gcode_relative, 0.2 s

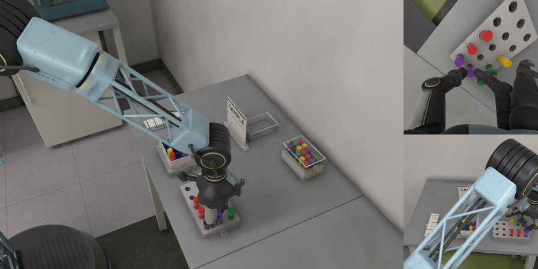R 641 -512 69, 5 3 -100, 79 61 6, 13, tips 0 -20 176, 30 110 169, 0 17 178, -30 117 163. Base. Camera 349 -1009 910, 34 65 -68, 86 -50 -5

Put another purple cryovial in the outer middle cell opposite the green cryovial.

G91 G1 X0.1 Y-0.1 Z18.5 A0.0 B0.0 C0.0 S0.0
M100 (index) 0.0 -2.2 2.0
M100 (ring) 0.0 -4.3 3.8
